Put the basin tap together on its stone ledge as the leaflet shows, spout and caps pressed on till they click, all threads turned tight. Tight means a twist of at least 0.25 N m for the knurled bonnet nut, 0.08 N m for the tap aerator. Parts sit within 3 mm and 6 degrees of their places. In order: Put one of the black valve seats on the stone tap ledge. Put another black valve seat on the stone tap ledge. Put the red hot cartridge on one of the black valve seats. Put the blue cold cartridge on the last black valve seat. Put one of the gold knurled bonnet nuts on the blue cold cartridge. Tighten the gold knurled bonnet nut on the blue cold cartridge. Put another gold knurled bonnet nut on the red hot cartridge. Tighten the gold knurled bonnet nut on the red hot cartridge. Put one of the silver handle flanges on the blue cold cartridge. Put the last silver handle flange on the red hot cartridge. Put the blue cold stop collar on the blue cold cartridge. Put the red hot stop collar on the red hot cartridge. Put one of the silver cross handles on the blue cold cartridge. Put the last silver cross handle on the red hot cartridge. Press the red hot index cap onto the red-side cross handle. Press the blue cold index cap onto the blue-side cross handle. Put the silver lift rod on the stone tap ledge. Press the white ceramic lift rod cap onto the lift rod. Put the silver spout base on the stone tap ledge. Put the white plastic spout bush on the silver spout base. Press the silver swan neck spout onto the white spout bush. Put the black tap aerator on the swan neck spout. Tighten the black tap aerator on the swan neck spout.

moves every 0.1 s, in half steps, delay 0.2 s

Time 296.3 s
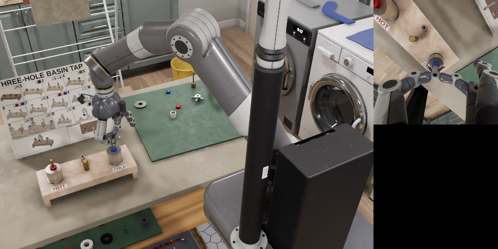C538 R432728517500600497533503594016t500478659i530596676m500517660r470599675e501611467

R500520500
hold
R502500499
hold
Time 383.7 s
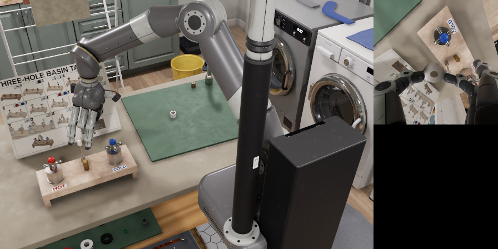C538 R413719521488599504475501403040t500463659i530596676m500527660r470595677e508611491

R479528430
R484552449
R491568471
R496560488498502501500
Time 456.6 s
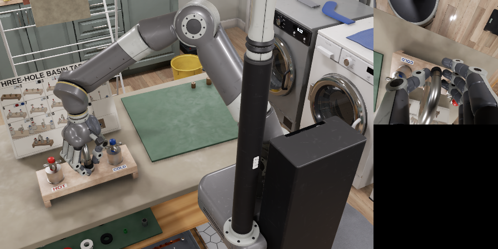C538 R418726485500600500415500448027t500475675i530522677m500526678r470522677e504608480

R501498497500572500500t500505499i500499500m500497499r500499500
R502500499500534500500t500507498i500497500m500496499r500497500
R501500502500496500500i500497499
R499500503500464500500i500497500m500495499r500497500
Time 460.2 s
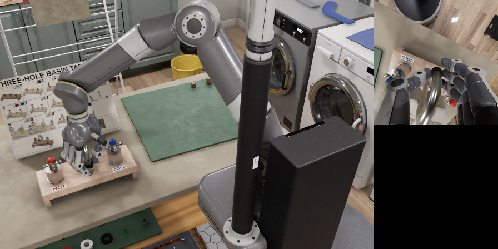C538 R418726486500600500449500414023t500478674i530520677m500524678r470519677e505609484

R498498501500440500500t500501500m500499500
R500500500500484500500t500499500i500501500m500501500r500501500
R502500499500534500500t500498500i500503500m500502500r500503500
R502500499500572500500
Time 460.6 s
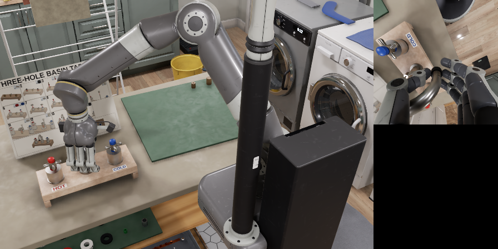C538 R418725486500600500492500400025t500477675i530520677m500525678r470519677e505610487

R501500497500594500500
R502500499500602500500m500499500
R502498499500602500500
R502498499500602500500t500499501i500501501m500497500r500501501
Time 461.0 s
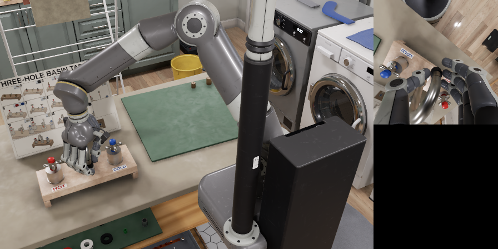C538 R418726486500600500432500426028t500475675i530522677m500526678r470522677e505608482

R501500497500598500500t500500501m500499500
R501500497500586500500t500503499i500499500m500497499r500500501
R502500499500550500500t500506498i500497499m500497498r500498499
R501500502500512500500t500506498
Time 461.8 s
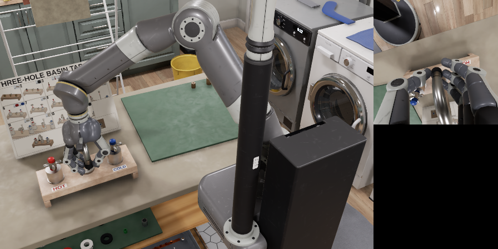C538 R419725485500600500403500477024t500478675i530520677m500525678r470520677e504607478

R499500503500398500500t500504499
R498498501500396500500t500505499i500499500r500499500
R496500502500396500500
R496500502500400500500t500504499m500495499
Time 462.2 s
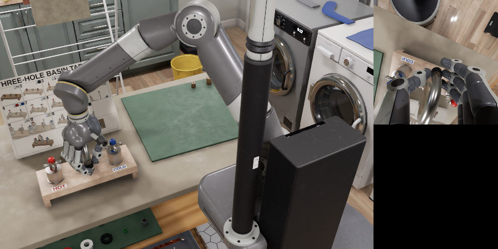C538 R419725485500600500437500422024t500478675i530519677m500525678r470519677e505608482

R497500499500430500500t500502499m500498499
R497500499t500499500i500501500m500501500r500501500
R499500498500524500500t500498500i500503500m500502500r500503500
R499500498500568500500t500498500m500502500
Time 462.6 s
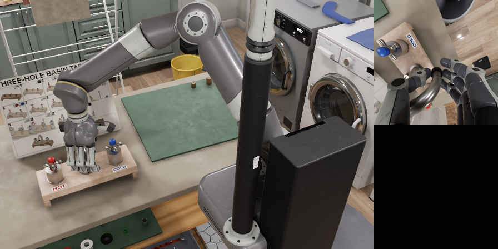C538 R418725486500600500493500400025t500477675i530519677m500526678r470519677e505610487

R501500497500592500500t500498500
R502500499500602500500m500499500
R504498498500604500500r500501500
R504498498500602500500t500499500i500502501
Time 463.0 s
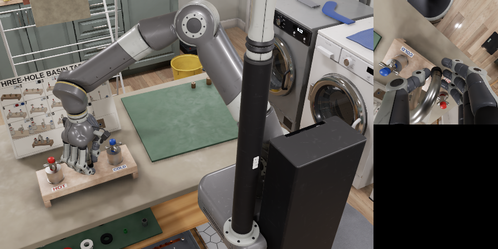C538 R418725486500600500435500424029t500475675i530521677m500527678r470521677e505609482

R502500499500572500500t500498500i500503501r500503501
R500500500500528500500
hold
hold
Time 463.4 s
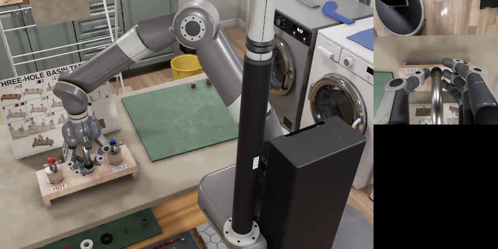C538 R418725485500600500406500466029t500474675i530524677m500526678r470524677e504608479

R502500499500536500500t500500501i500500501m500498500r500500501
R501500497500568500500t500501500
R501500497500546500500t500504499i500498500m500497499r500499500
R500500500500508500500t500507498i500497499m500496499r500497499
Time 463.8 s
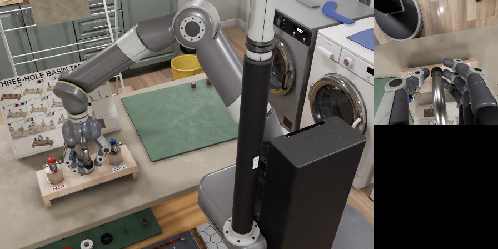C538 R419725485500600500401500485029t500473676i530524678m500526678r470524678e504608478

R502500504500472500500
R502500504500444500500i500497499m500495499r500497499
R501498502500420500500
R498500501500404500500
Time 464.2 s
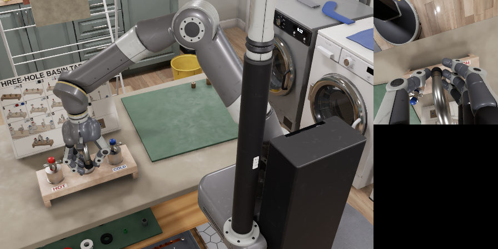C538 R419725485500600500403500476024t500477675i530522677m500525678r470522677e504608478

R498500501500398500500t500503499m500494498r500499500
R498500501500398500500t500504499i500499500r500499500
R498500501500396500500t500505499i500498500r500498500
R498498501500400500500t500504499i500499500m500496499r500499500
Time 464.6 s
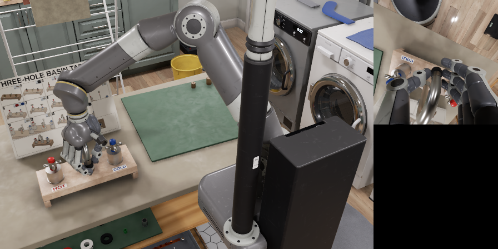C538 R418725486500600500447500415023t500477675i530520677m500524678r470520677e505609483

R500500500500436500500t500501500m500498500
R500500500t500499500i500502500m500501500r500502500
R499500498500528500500t500498500i500503500m500502500r500503500
R502500499500572500500t500498500i500503500r500503500
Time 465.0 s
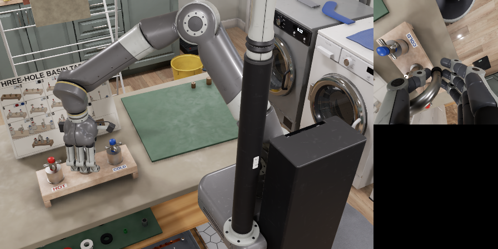C538 R418725486500600500493500400025t500477675i530519677m500525678r470520677e505610487

R502500499500594500500
R504498498500600500500m500499500
R502498499500602500500t500499500i500502500r500502500
R502500499500604500500t500500501i500501501m500497500r500500501
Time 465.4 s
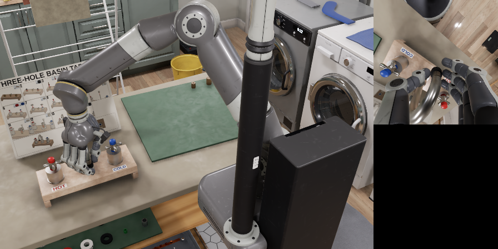C538 R418725486500600500434500425028t500475675i530522677m500526678r470523677e505609482

R501500497500598500500t500501500m500498499r500501501
R501500497500588500500t500504499i500498500m500497499r500499500
R502500499501554502500t500506498i500497499r500498499
Rm500496499r500497499
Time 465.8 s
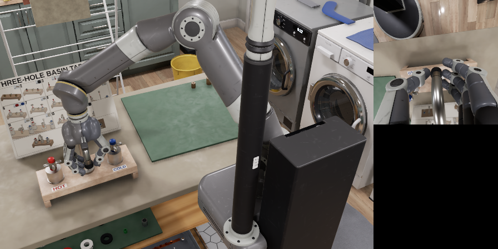C538 R418725485500600500401500490026t500476675i530523678m500525678r470523678e504607477

R501498502500478500500t500505499i500497500m500495499r500497500
R499498503500448500500i500498500
R499500503500424500500i500498500r500498500
R499500503500406500500t500505499m500494499
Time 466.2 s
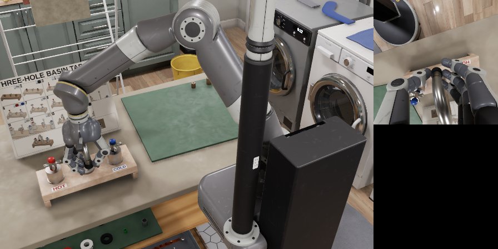C538 R419725485500600500402500479023t500478675i530520677m500525678r470520677e504607478

R499500503500398500500i500498500r500498500
R498500501500398500500
R496500502500398500500t500506498m500493498
R496500502500396500500m500494499
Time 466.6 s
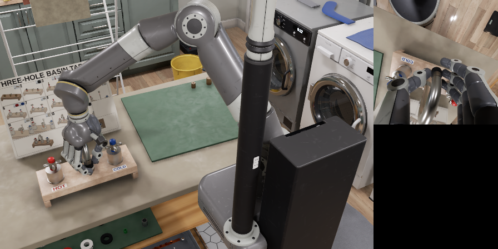C538 R419725486500600500443500418023t500478675i530518677m500524678r470519677e505608483

R497500499500426500500t500503499m500497499
R497500499500468500500t500499500i500501500m500501500r500501500
R499500498500520500500t500498500i500503500m500502500r500503500
R499500498500566500500t500497500i500504500m500503500r500504500
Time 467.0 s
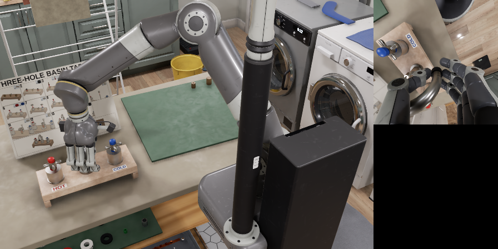C538 R418725486500600500494500400024t500478675i530518677m500525679r470518677e506610487

R501500497500590500500t500497500i500504500r500504500
R504500498500600500500m500501500
R504498498500602500500m500499500
R502500499500602500500t500499500i500502500r500502500
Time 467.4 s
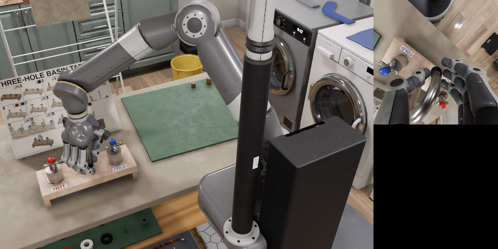C538 R418725486500600500437500422030t500474675i530522677m500528679r470522677e505608482

R502500499500576500500t500499500i500503500
R502500499500534500500i500503501r500502501
Rt500499501
hold
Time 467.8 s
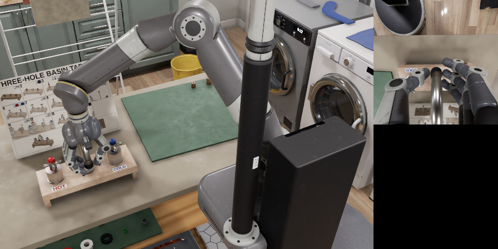C538 R419725485500600500406500466030t500473675i530525677m500526679r470524677e504607479

Ri500499500m500498499r500499500
R500498500500522500500t500502499m500497499
R500498500500558500500t500505498i500497499m500496499r500497499
R499500498500556500500t500502500i500499500m500499500r500499500
Rt500503500i500499500m500498500r500499500
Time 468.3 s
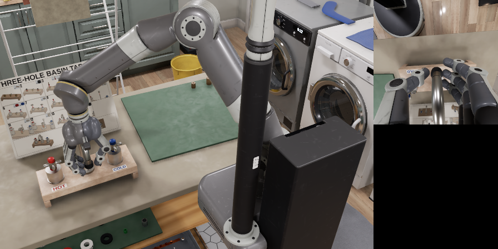C538 R418725485500600500402500479029t500473676i530525678m500525678r470525678e504607477

R501500502500486500500t500505499i500498500m500497499r500498500
R502500504500454500500t500506498i500497499m500496499r500497499
R502500504500428500500
R501500502500410500500t500506498i500497499m500494498r500497499
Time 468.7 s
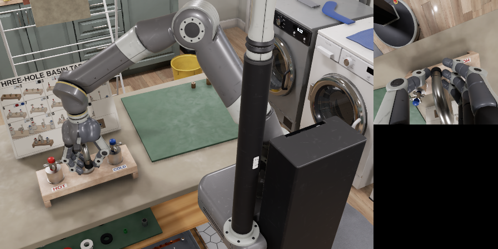C538 R418725485500600500401500487025t500477675i530523678m500525678r470523678e504607477

R499500503500400500500m500494499
R498498501500396500500
R498500501500396500500
R496500502500396500500r500499500
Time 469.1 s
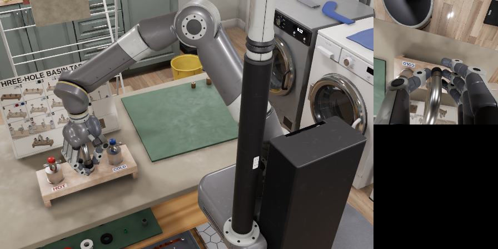C538 R419725486500600500432500426024t500478675i530520677m500525678r470520677e505608483

R497500499500420500500t500503499m500497499
R497500499500460500500t500499500m500500499r500501500
R499500498500508500500t500498500i500502500m500501500r500502500
R500500500500556500500t500498500i500503500m500502500r500503500
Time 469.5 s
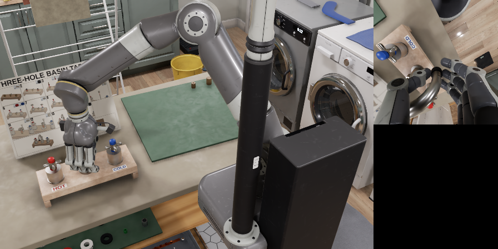C538 R418725486500600500492500400024t500478675i530520677m500525678r470519677e506610487

R502500499500588500500
R504498498500600500500
R504498498500602500500t500499500m500499500r500502500
R501500497500602500500t500499500i500501500m500499500
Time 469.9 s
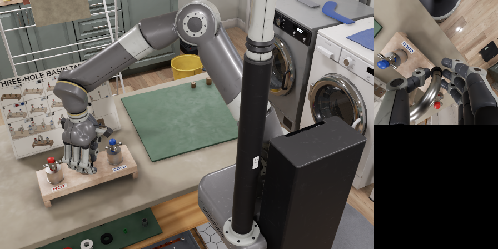C538 R418725486500600500448500414028t500475675i530522677m500527678r470522677e505608483

R501500497499602498500i500502501r500502501
R502500499500594500500t500503500i500501501m500498500r500500501
R502500499500570500500t500503501i500498501m500495500r500497501
R502500499500532500500t500501500i500500501m500498499r500501500
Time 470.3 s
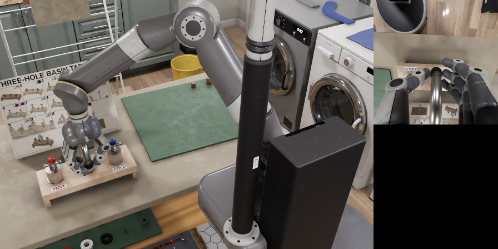C538 R418725485500600500403500476028t500475675i530524677m500526678r470524677e504607477

R499500503500492500500t500502499i500499500m500497499r500500499
R501500502500460500500t500505498i500498499m500496498r500499499
R502500504500434500500
R501500502500412500500t500506498i500497499m500495499r500497500
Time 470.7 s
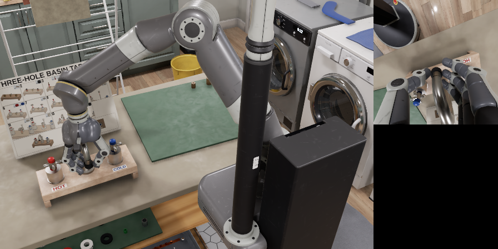C538 R418725485500600500401500490025t500476675i530523678m500525678r470523677e504607477

R498498501500400500500
R498498501500396500500
R498500501500396500500m500494499r500499500
R498500501500396500500r500499500
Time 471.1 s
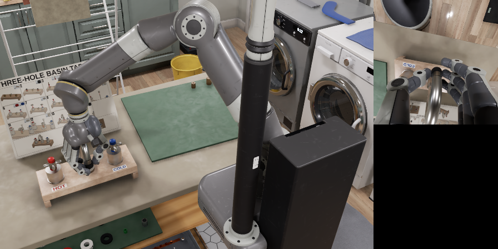C538 R418725486500600500430500429023t500478675i530520677m500525678r470520677e505608482

R497498499500412500500t500503499m500497499
R497500499500452500500t500501500m500499500r500501500
R499500498500500500500t500499500i500501500m500501500r500502500
R502500499500548500500t500497500i500503500m500503500r500503500
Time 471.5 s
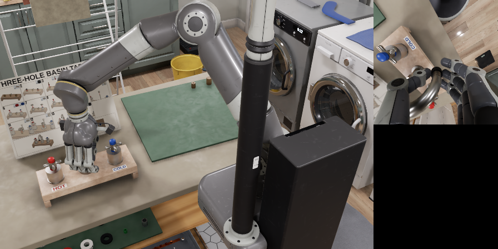C538 R418725486500600500492500400024t500478675i530520677m500525678r470519677e505610487

R502500499500582500500t500498500
R502500499500598500500
R502498499500602500500m500499500r500501500
R502498499500602500500
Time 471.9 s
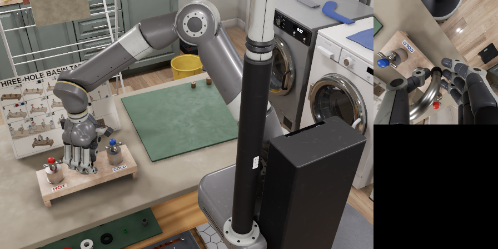C538 R418725486500600500452500412029t500475675i530522677m500527678r470522677e505609483

R502500499500590500500
R502500499500552500500r500501500
Rt500498501i500502501r500502501
Rt500498501
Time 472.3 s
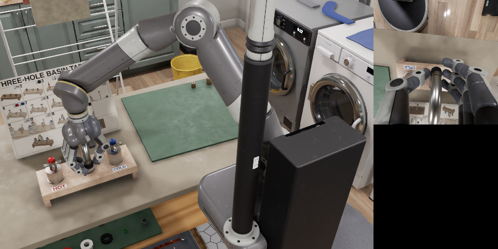C538 R418725485500600500408500460028t500475675i530523677m500526678r470523677e504608479

hold
R500500500500510500500t500501500m500499499
R502500499500544500500t500504499i500499500m500497499r500498500
R501500497500562500500t500503500i500496500m500495500r500496500
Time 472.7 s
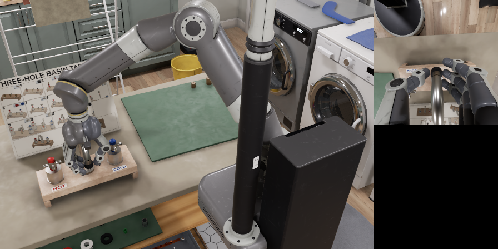C538 R418725485500600500405500467029t500474676i530524678m500526678r470524678e504607478

R500500500500538500500t500502500i500499500m500499500r500499500
R501500502500500500500t500504498i500499499m500497499r500499499
R502500504500466500500t500506498i500499499m500497499r500498499
R501500502500440500500r500498499
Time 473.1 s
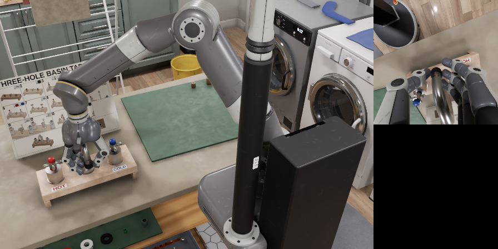C538 R418725485500600500400500497025t500476676i530522678m500525678r470522678e504607477

R500500500500416500500t500505499i500498500m500495499r500498500
R499500503500402500500i500498500r500498500
R498498501500396500500i500498500m500494499
R498500501500396500500t500505499i500498500
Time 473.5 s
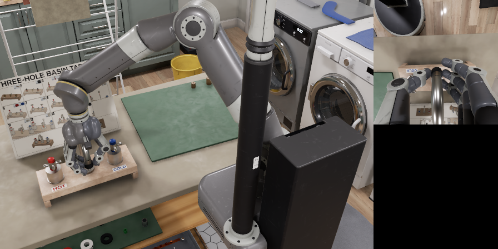C538 R419725485500600500410500456024t500478675i530521677m500525678r470520677e505608479

R498500501500396500500t500506498r500499500
R497500499500406500500t500504499m500496499
R497500499500444500500t500501500i500501500m500499500
R499500498500488500500t500499500i500502500m500501500r500502500
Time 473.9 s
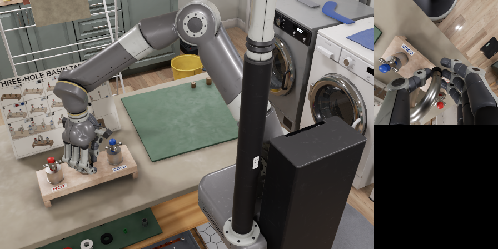C538 R418725486500600500477500403023t500478675i530519677m500525679r470519677e506610486

R499500498500538500500t500497500i500504500m500502500r500503500
R502500499500576500500t500497500m500503500r500504500
R502500499500596500500
R502500499500602500500m500500499
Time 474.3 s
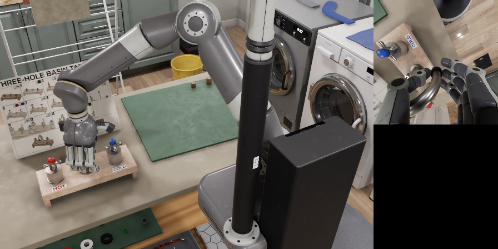C538 R418725486500600500473500404027t500476676i530521677m500526679r470520677e505609485

R502500499500604500500t500499500i500501500m500499500r500502500
R502500499500602500500t500501500i500500501m500496500r500501501
R502498499500596500500t500503500i500501501m500498500
R502498499500582500500i500499501m500496500r500499501
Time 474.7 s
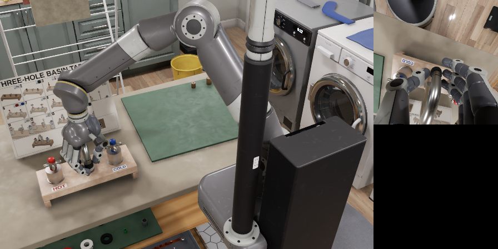C538 R418725485500600500413500451029t500474676i530523677m500527678r470523677e504608479

R502500499500548500500t500501500i500500501m500498499r500499500
R500500500500508500500t500503499i500498500m500496499
R501500502500472500500t500506498i500497499m500495498r500497499
R501500502500444500500
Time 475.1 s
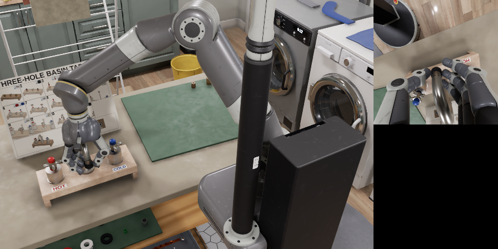C538 R418725485500600500400500498026t500476676i530523678m500525678r470523678e504607476

R501500502500420500500t500507498i500497499m500494499r500496499
R499500503500404500500
R499500503500398500500m500493499
R498500501500396500500i500498500m500493498
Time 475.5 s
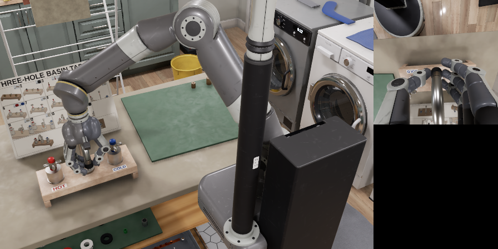C538 R419725485500600500413500451024t500478675i530520677m500525678r470520677e505608480

R496500502500396500500
R496500500500402500500i500499500m500494499
R497500499500434500500t500502500i500501500m500498500
R497500499500478500500t500499500i500502500m500501500r500501500
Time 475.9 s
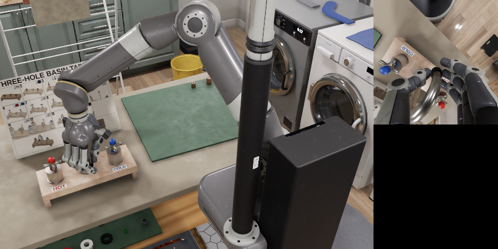C538 R418725486500600500474500404023t500478675i530518677m500525679r470519677e505610486

R499500498500530500500t500498500i500503500m500502500r500502500
R502500499500572500500t500497500i500504500m500503500r500504500
R501500497500594500500
R502500499500600500500t500498500i500503500m500500499r500503500
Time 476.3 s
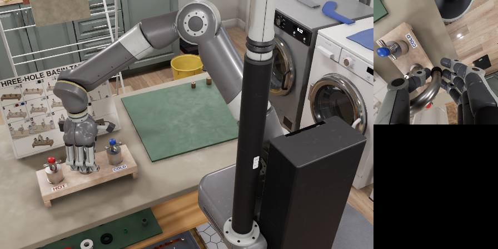C538 R418725486500600500476500403027t500476676i530520677m500526679r470520677e505609485

R502498499500602500500t500498500
R502500499500600500500i500502501r500502501
R502500499500568500500m500499500r500502501
R502498499500526500500t500499500i500502501
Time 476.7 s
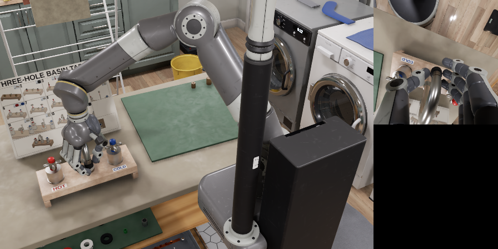C538 R418725485500600500415500447030t500474676i530524677m500527678r470523677e504608479

Ri500501500
Rr500501500
R500500500500502500500t500502500i500498500m500497500r500499500
R500502500500530500500t500503499m500498500
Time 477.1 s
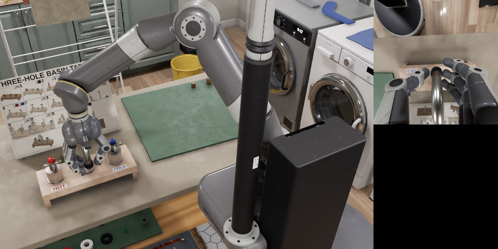C538 R419725485500600500406500466030t500473676i530525678m500526678r470525678e505607478

R501500497500562500500t500507498i500496499m500496499r500496499
R501500497500550500500t500510496i500495498m500495498r500495498
R500500500500516500500t500512496i500494498m500493498r500494498
R501500502500478500500
